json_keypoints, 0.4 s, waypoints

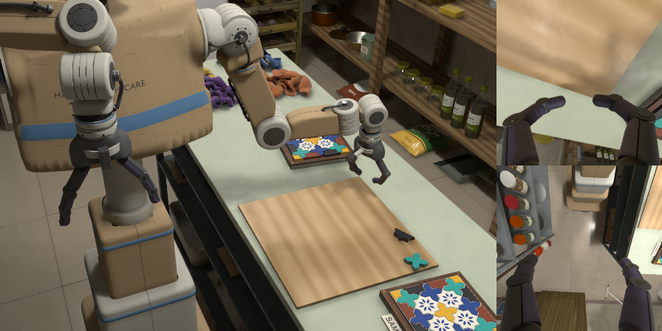R 401 -83 1239, 0 0 -100, 0 100 0, 126, tips 0 -74 146, 0 74 147. L 71 668 854, -5 10 -99, -92 -39 1, 38, tips 0 27 130, 0 -27 131. Base. Camera 1169 -163 1843, -75 32 -58, 39 92 0
{"right": {"points": [401.1, -82.6, 1359.1, 400.9, -156.0, 1239.3, 401.0, -9.9, 1238.9], "thumb": [0.0, -74.4, 146.1], "index": [0.0, 73.6, 146.7]}, "left": {"points": [77.5, 656.5, 973.6, 44.8, 657.1, 854.5, 98.2, 679.6, 854.1], "thumb": [0.0, 27.2, 130.3], "index": [0.0, -27.3, 131.1]}, "base": [0.0, 0.0, 0.000]}

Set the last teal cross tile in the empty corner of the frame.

{"right": {"points": [401.1, -82.7, 1358.9, 401.1, -156.1, 1239.1, 401.1, -10.0, 1238.7]}, "left": {"points": [219.0, 626.1, 971.4, 185.9, 640.2, 853.4, 242.1, 654.1, 853.5], "thumb": [0.0, 26.6, 130.3], "index": [0.0, -27.4, 131.0]}}
